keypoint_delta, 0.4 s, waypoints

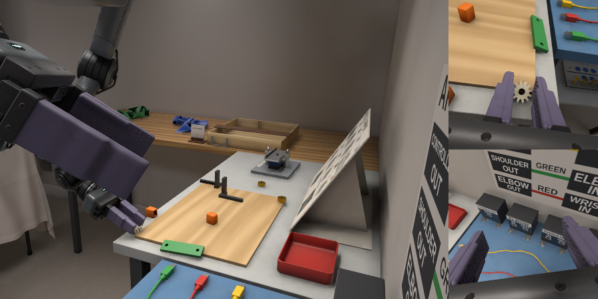R -72 85 266, 83 55 8, 15 -9 -98, 94. L -203 415 764, 82 45 -35, -41 3 -91, 26. Base. Camera 1263, 1 28 96, 100 -3 0

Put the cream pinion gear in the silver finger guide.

R500500500 L502469504510498520490500473 B500500500
